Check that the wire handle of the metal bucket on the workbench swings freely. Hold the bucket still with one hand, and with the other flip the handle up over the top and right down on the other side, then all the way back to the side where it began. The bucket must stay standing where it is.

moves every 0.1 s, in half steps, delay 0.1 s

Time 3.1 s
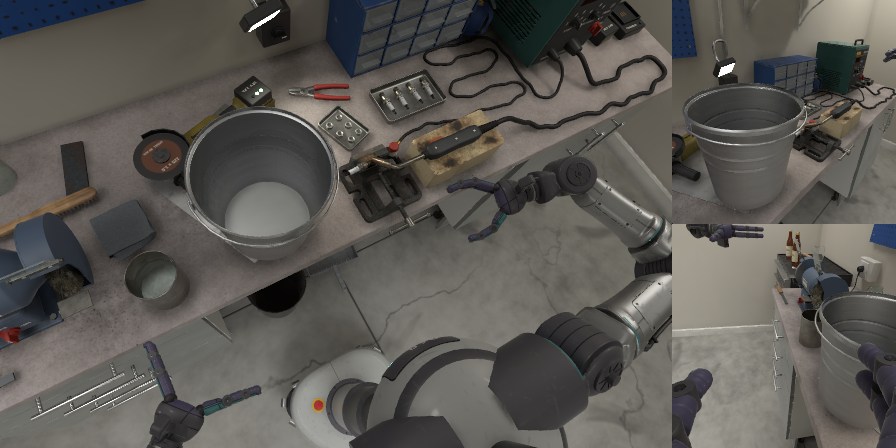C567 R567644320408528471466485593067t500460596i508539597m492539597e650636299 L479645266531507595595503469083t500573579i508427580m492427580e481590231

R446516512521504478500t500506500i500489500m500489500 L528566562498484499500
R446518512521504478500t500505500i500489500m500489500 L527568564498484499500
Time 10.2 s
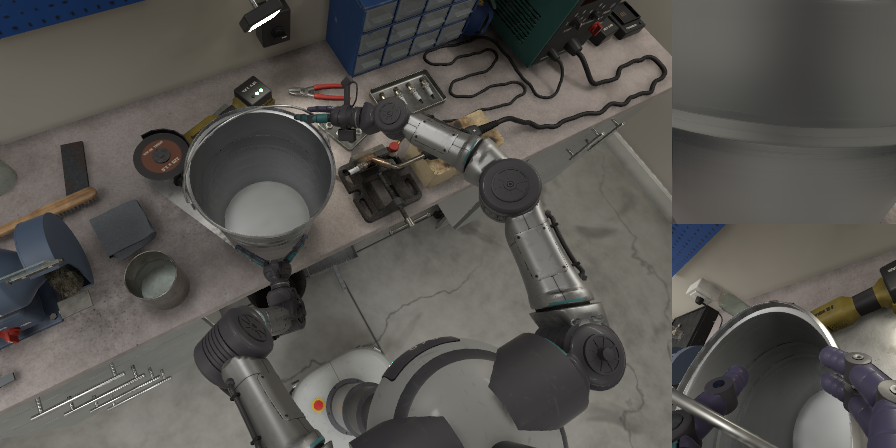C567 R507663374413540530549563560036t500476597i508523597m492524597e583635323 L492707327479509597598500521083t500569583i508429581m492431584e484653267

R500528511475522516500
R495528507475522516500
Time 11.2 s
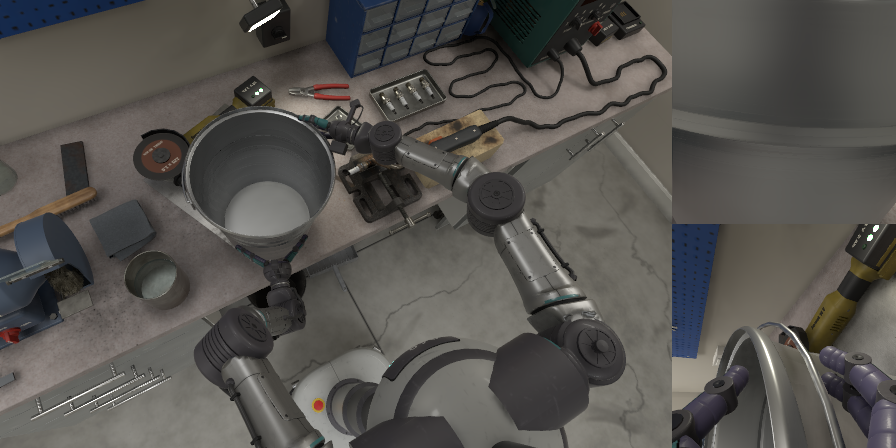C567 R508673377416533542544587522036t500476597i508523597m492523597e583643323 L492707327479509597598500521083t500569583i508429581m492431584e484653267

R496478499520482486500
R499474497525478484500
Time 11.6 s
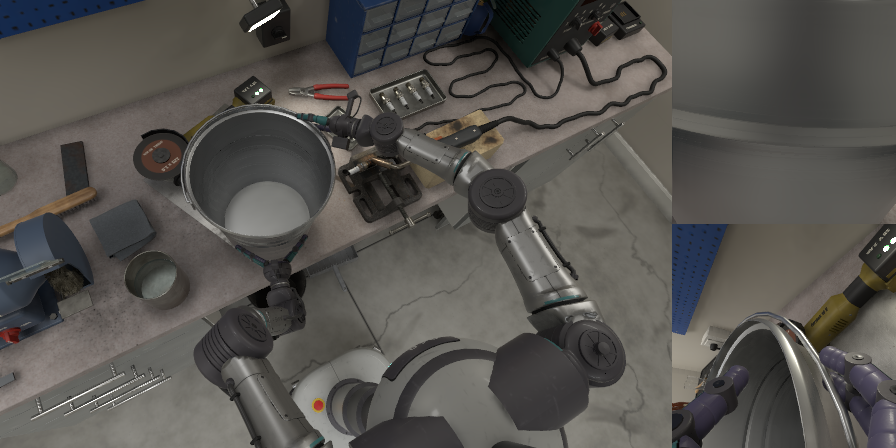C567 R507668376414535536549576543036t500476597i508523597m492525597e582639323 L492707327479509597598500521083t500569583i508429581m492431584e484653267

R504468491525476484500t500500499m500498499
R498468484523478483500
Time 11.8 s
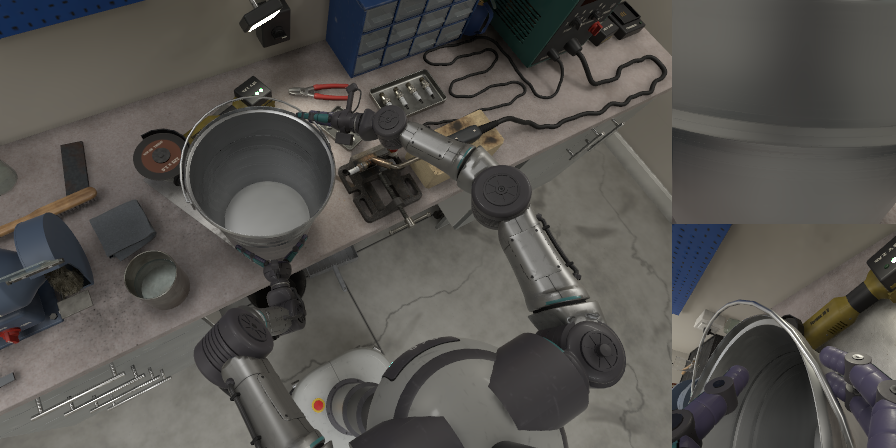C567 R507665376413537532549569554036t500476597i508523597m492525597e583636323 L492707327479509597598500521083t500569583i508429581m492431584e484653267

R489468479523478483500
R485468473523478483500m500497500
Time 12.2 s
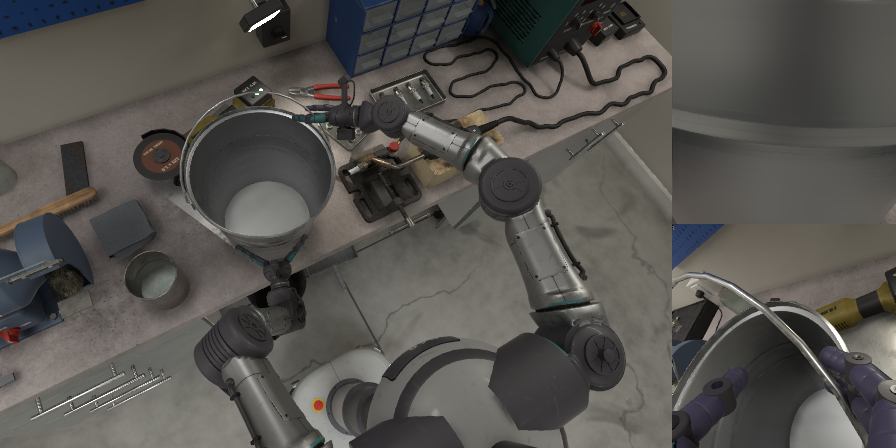C567 R505658370414544525547551572037t500476596i508523597m492525597e583629323 L492707327479509597598500521083t500569583i508429581m492431584e484653267

R502470471523480483500
R508474469523480483500
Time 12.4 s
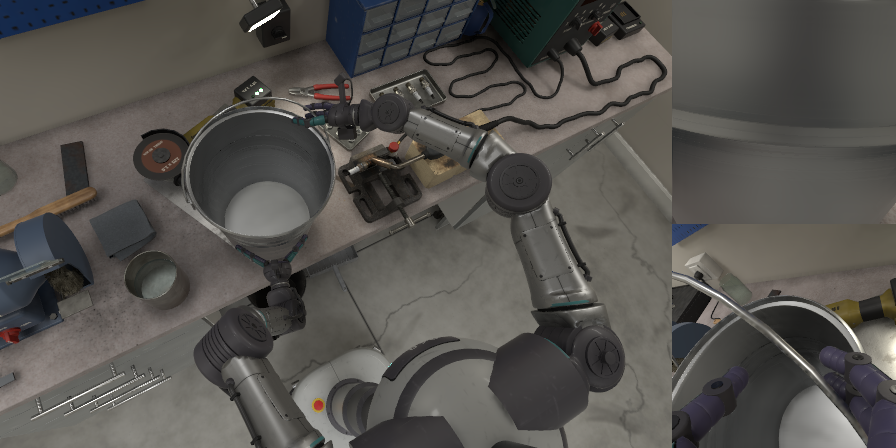C567 R505655367415547522544541580036t500476596i508523597m492523597e584625323 L492707327479509597598500522083t500569583i508429581m492431584e484653267

R512476468522480483500
R515480465522480483500
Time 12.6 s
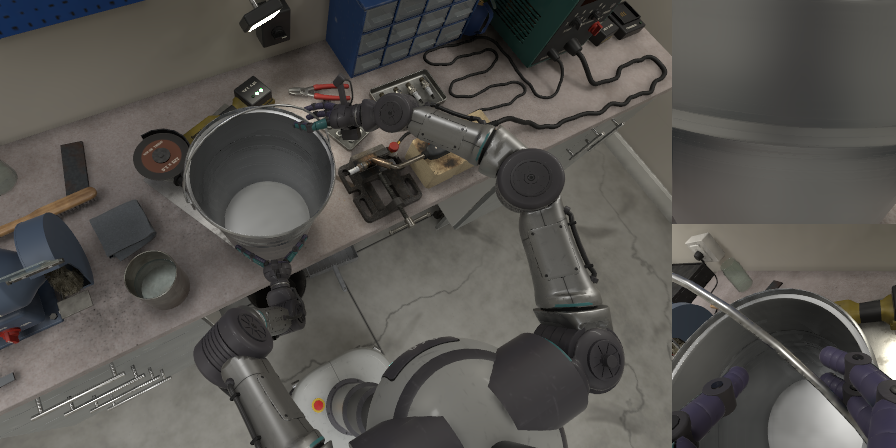C567 R506652363416551520540531586035t500476596i508523597m492522597e586621322 L492707327479509597598500521083t500569583i508429581m492431584e484653267

R516484463523480483500
R515490461523480483500m500501500
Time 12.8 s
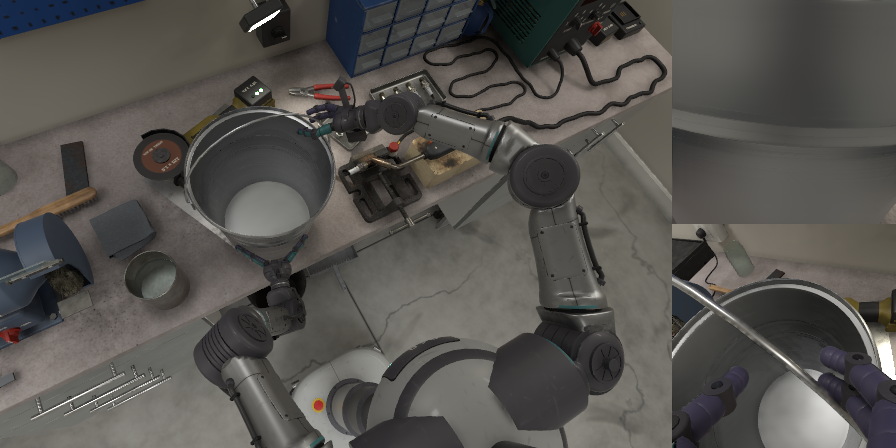C567 R508651359418554519535521591035t500476596i508523597m492522597e589616321 L492707327479509597598500521083t500569583i508429581m492431584e484653267

R516494459522480483500
R516502457522480481500
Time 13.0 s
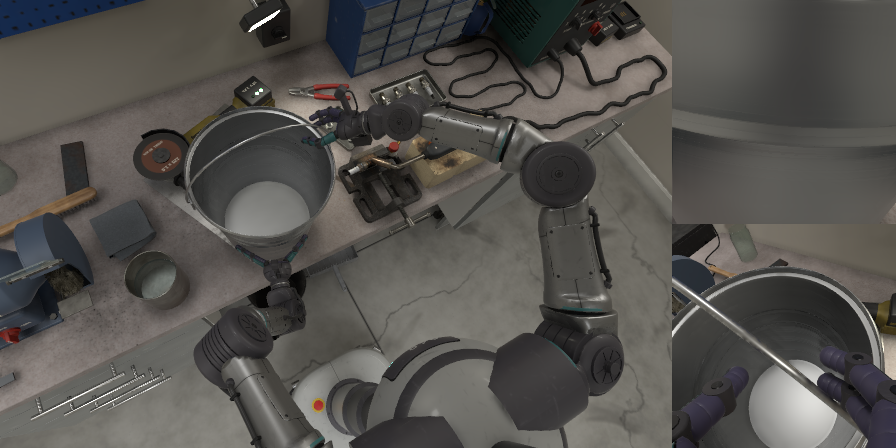C567 R510650355420558517529511595035t500476596i508523597m492522597e591612320 L492707327479509597598500521083t500569583i508429581m492431584e484653267

R516508457524478481500m500501500
R514514458524478481500
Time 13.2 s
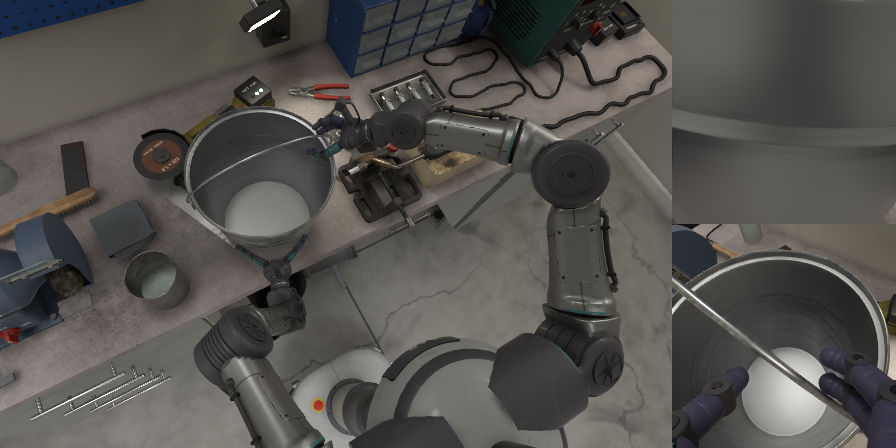C567 R512651350423562517521500598035t500476596i508523597m492523597e592608319 L492707327479509597598500521083t500569583i508429581m492431584e484653267

R511522459522480481500
R509528460522480481500
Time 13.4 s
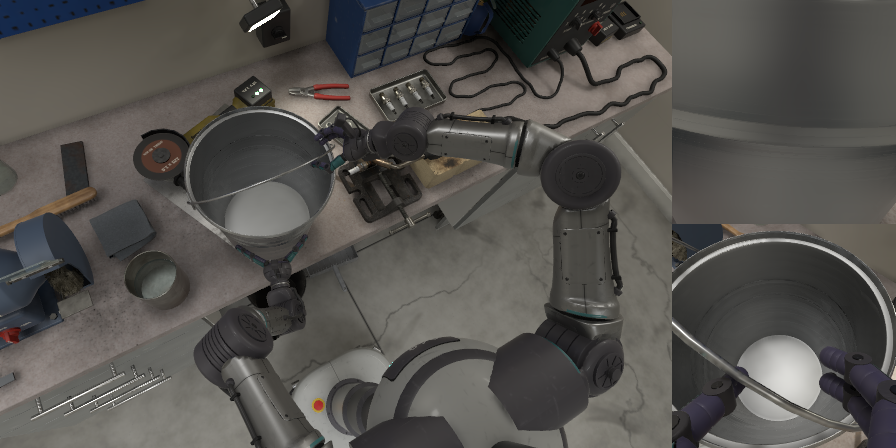C567 R513654346427566517514490599036t500476596i508523597m492523597e591605317 L492707327479509597598500521083t500569583i508429581m492431584e484653267

R507532464525478480500
R511534472525478480500
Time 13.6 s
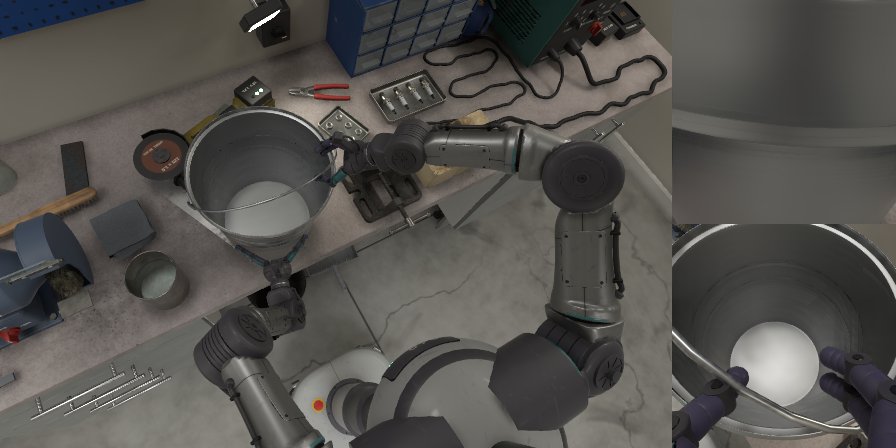C567 R514657342431570517504481598036t500476596i508523597m492523597e590603315 L492707327479509597598500521083t500569583i508429581m492431584e484653267

R516536480522478481500
R525540490522478481500
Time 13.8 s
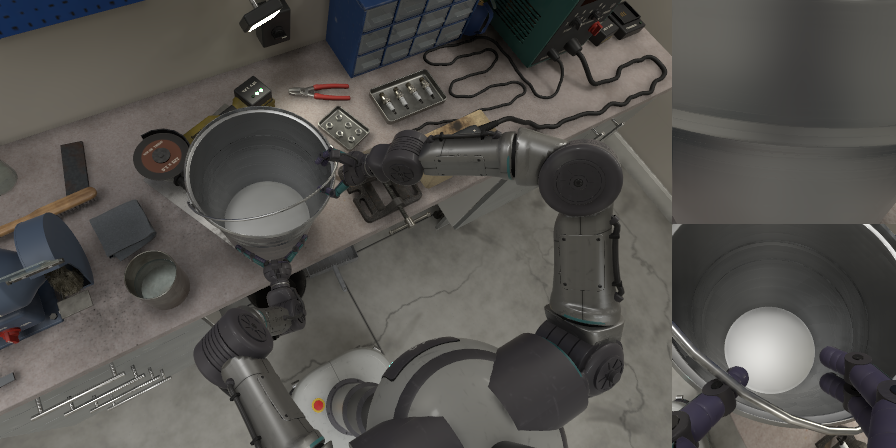C567 R516661340434573518495472596036t500476596i508523597m492523597e588601314 L492707327479509597598500521083t500569583i508429582m492431584e484653267

R530540499522478481500
R516538498522480481500
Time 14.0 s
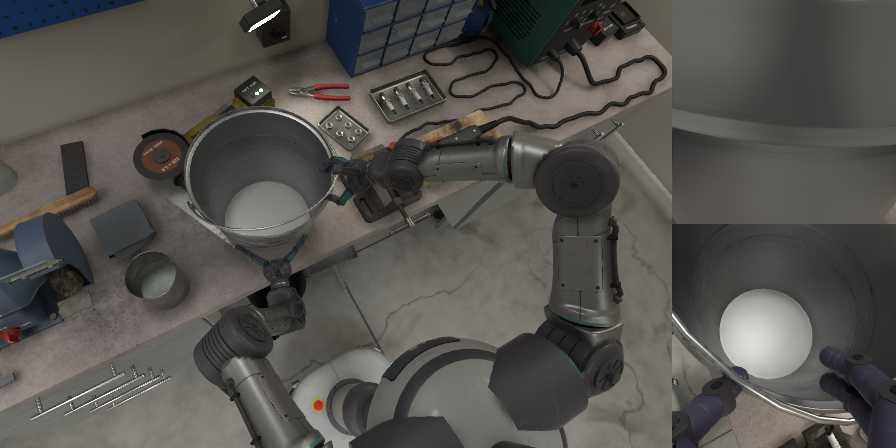C567 R519666339438576519484465592036t500476596i508523597m492523597e587601313 L492707327479509597598500521083t500569583i508429582m492431584e484653267

R497536490523480479500
R484534485523478479500
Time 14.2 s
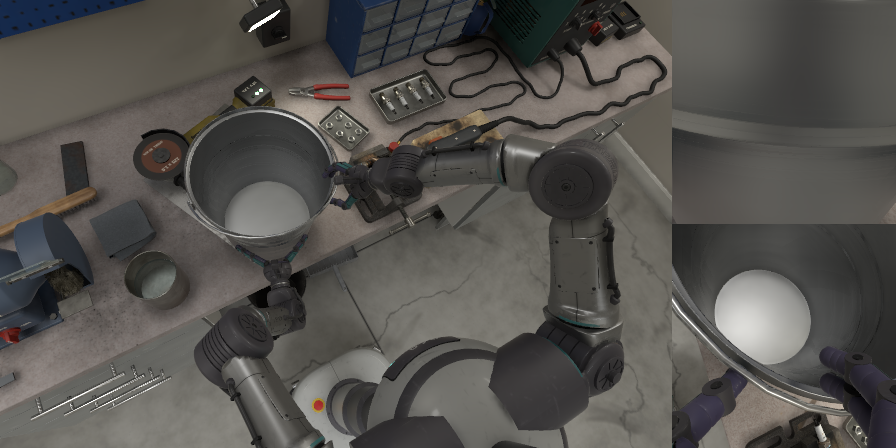C567 R519670338443579521474458587036t500476596i508523597m492523597e582601311 L492707327479509597598501522083t500569583i508429581m492431584e484653267

R479532488522478481500t500500501
R484528492522478481500
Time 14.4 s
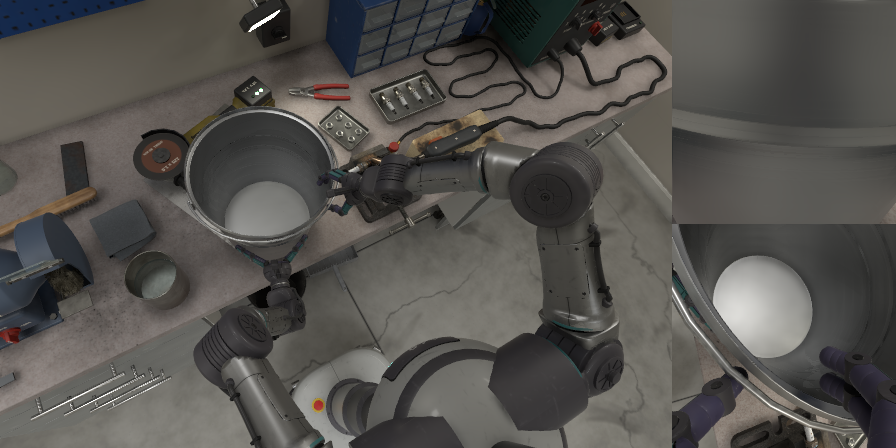C567 R517674337447582523464454581036t500476596i508523597m492523597e576601309 L492707327479509597598500521083t500569583i508429582m492431584e484653267

R489522496522480481500
R494512498513488488500
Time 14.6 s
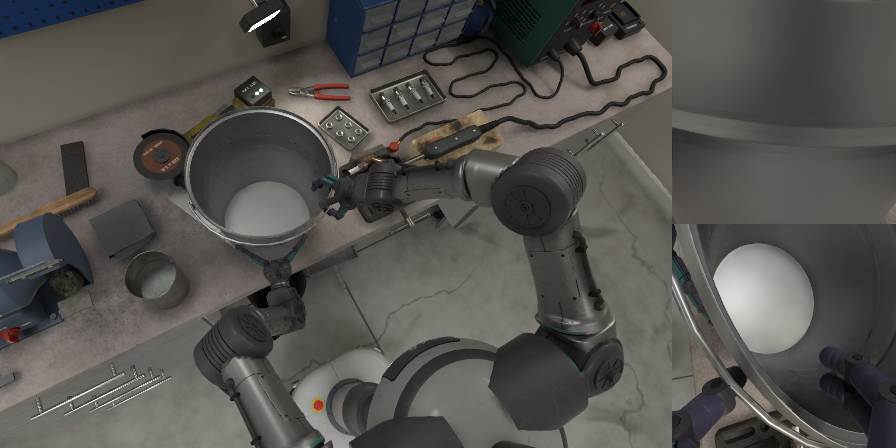C567 R516676337451583526454450574037t500475597i508523597m492523597e572602307 L492707327479509597598500521083t500569583i508429581m492431584e484653267

hold
hold
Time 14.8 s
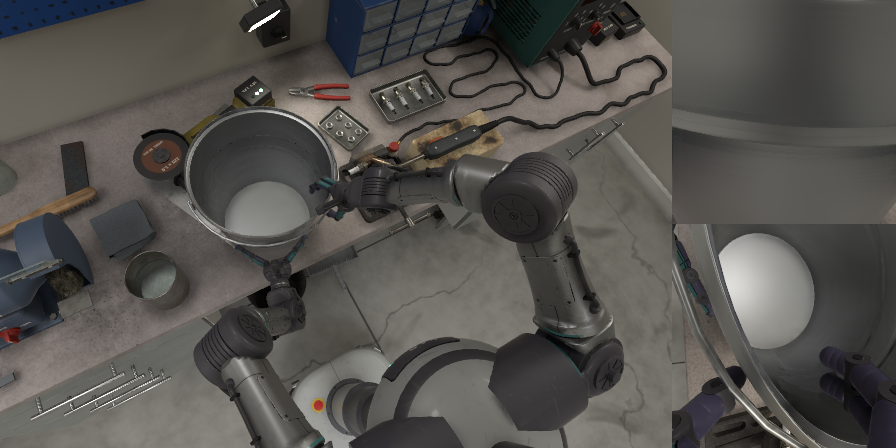C567 R516677336452584527452450572037t500475597i508523597m492523597e571602306 L492707327479509597598500521083t500569583i508429582m492431584e484653267

R508498497t500500499i500502500m500502500 L501500498t500499501m500501501
R516494491t500496499i500506500m500506500 L501498492503500499500
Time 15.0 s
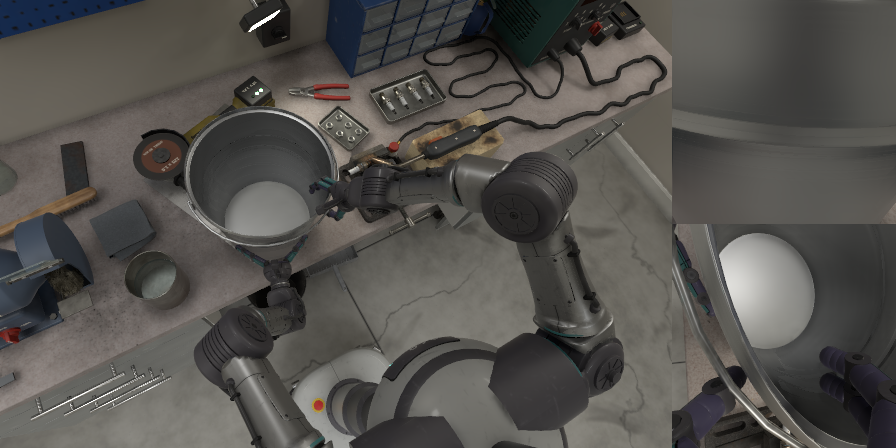C567 R516677336452584527452450572037t500475596i508523597m492523597e571601306 L492707327479509597598500521083t500569583i508429582m492431584e484653267

R522488487t500491499i500509500m500509500 L505496481t500501500i500500499m500499500
R525480484t500489500i500511500m500511500 L508496469t500501499i500499499
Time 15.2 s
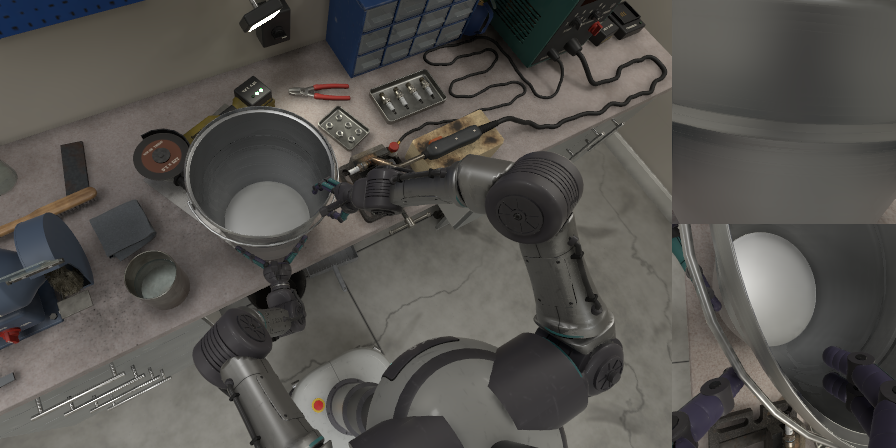C567 R518675335452584527452450572044t500472596i508527597m492527597e572599304 L492707325479508597598500521083t500568584i508430583m492431584e484653267

R530464484t500488500i500512500m500512500 L510490457t500504496i500497497m500497497
R533452481t500488500i500512500m500512500 L510486450m500497496
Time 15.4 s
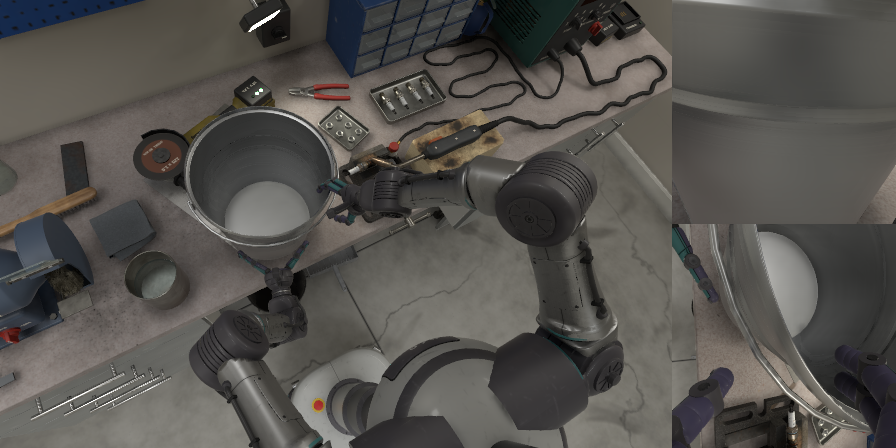C567 R521672333452584527452450572058t500465596i508534597m492534597e575595303 L493706321479508597598500522083t500569583i508429582m492431584e482652266

R538442478t500488500i500512500m500512500 L510482450t500504496
R541436477t500489500i500512499m500512500 L511480455m500497497
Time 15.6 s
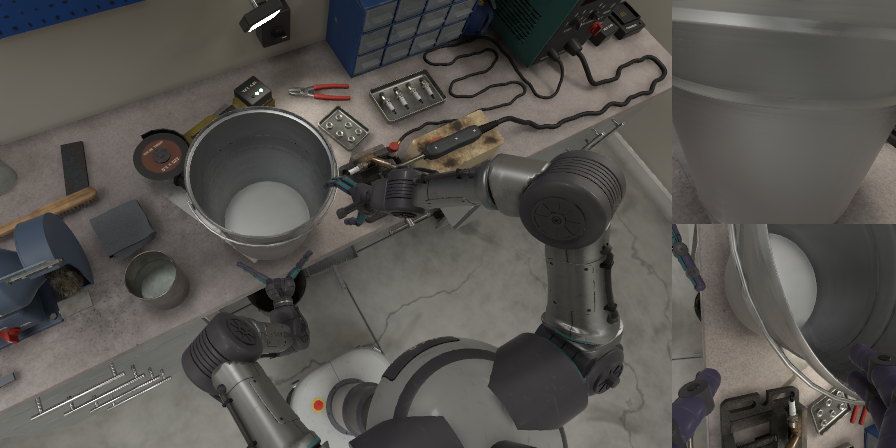C567 R526666331452584527452450572072t500458596i508541597m492541597e580590300 L494704315479508597598500521083t500572580i508427580m492430583e480651265

R538442478t500492500 L509480465
R530456484e554478488 L506482474
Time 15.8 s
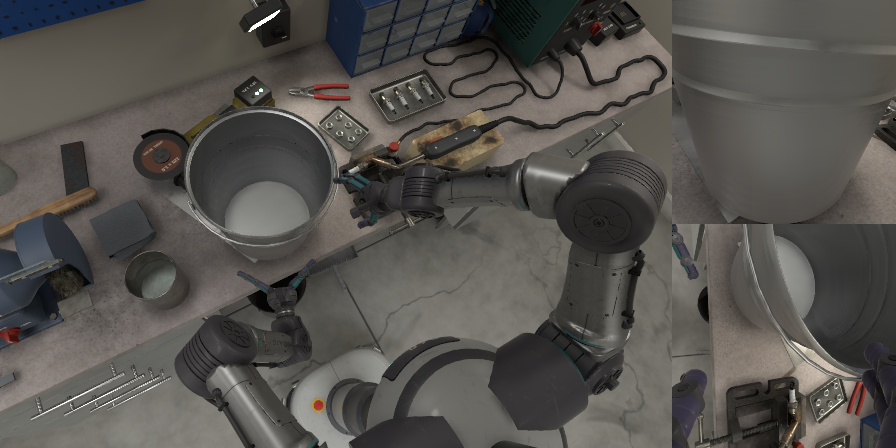C567 R530659329452584527452449572083t500452596i508548597m492549597e587586298 L496702311479508597598500522083t500573579i508427580m492429582e479650264

R516476491i500501500e532490495 L503490486
Re511498498
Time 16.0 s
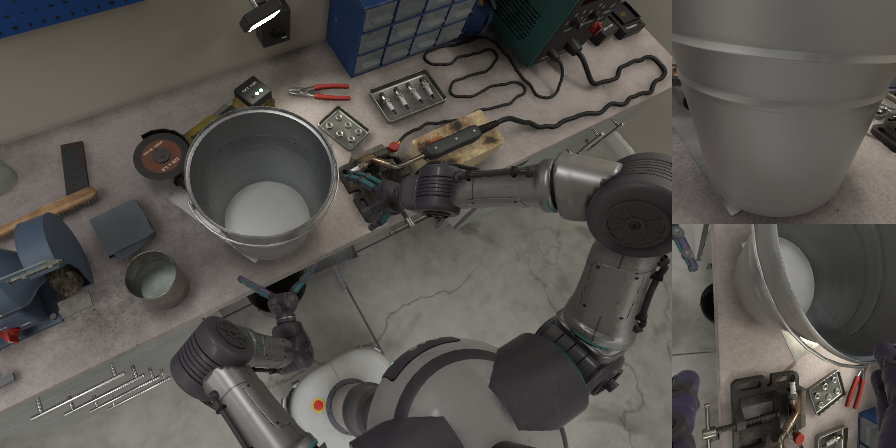C567 R532656327452584527452449572083t500450596i508550596m492550597e591585297 L496701309479508597598500522083t500573579i508427580m492427580e478649263

R500498500
hold
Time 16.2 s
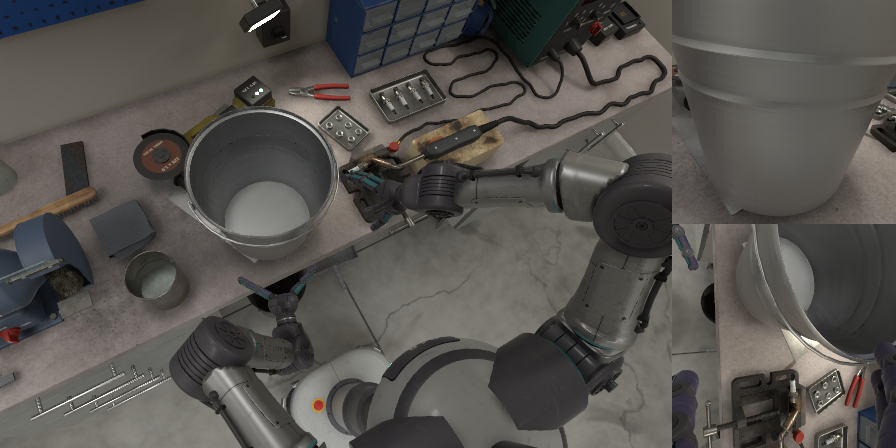C567 R532656327452584527452450572083t500450596i508549597m492550597e591585297 L496701310479508597598500522083t500573579i508427580m492427580e478649263

R500500500502500501500
hold
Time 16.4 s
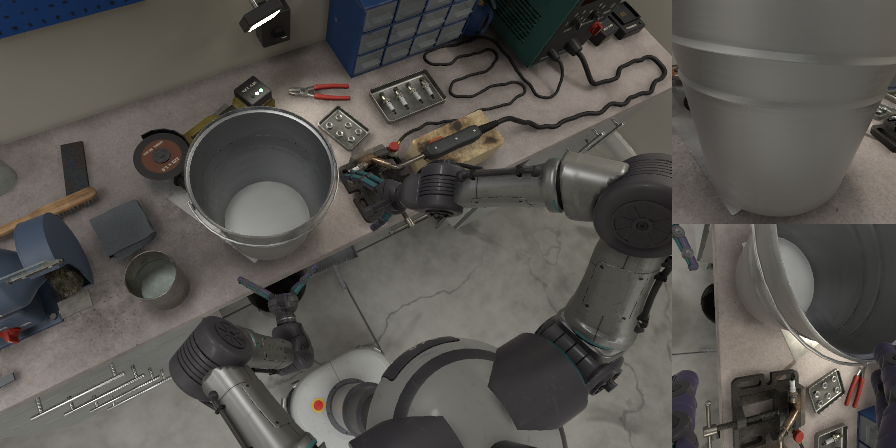C567 R532656328452583527452449572083t500450596i508549597m492550597e591585297 L496701310479508597598500522083t500573579i508427580m492427580e478649263

hold
hold
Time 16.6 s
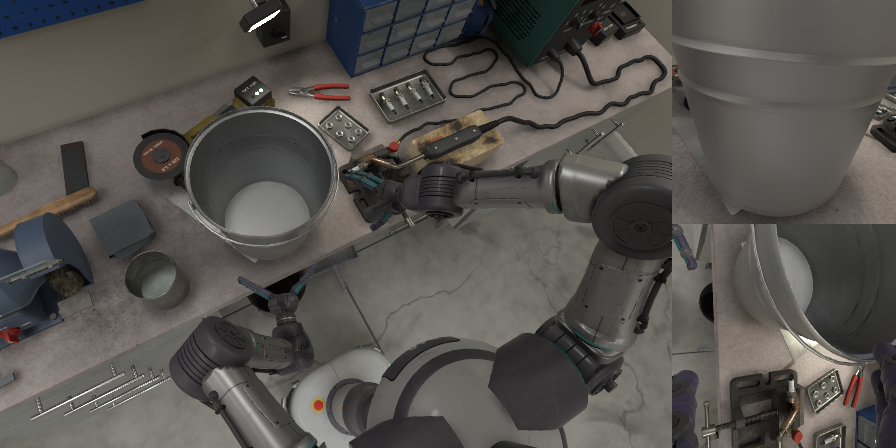C567 R532656328452583527452449572083t500450596i508549597m492550597e591585297 L496701310479508597598500522083t500573579i508427580m492427580e478649263

hold
hold
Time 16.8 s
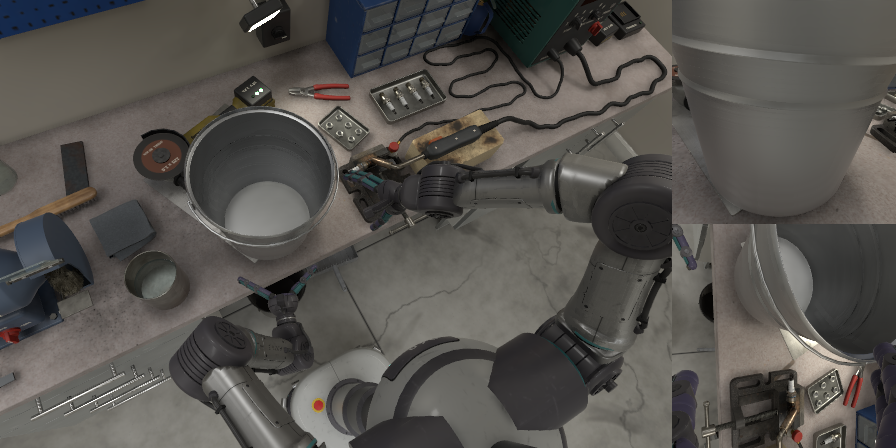C567 R532656328452583527452449572083t500450596i508549597m492550597e591585297 L496701310479508597598500522083t500573579i508427580m492427580e478649263

hold
hold
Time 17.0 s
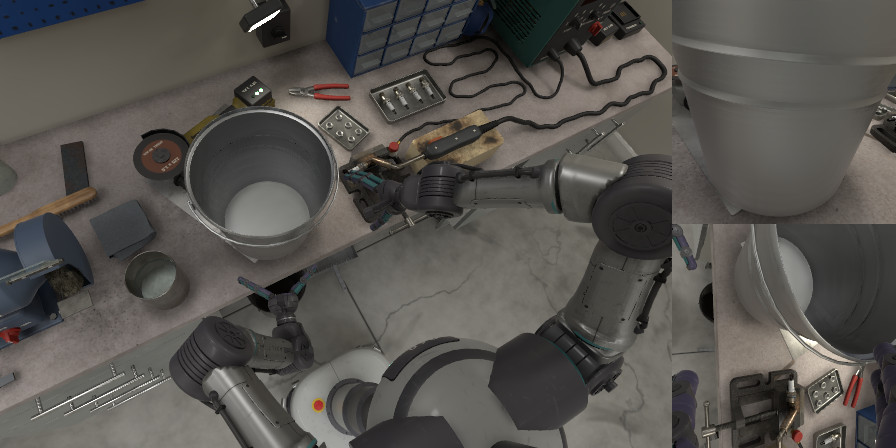C567 R532656328452583527452449572083t500450596i508549597m492550597e591585297 L496701310479508597598500521083t500573579i508427580m492427580e478649263

hold
hold
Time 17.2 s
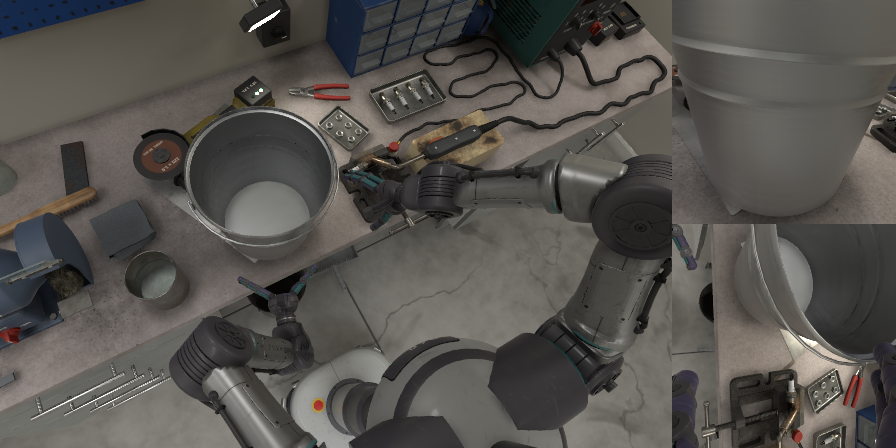C567 R532656328452583527452449572083t500450596i508549597m492550597e591585297 L496701310479508597598500521083t500573579i508427580m492427580e478649263

done
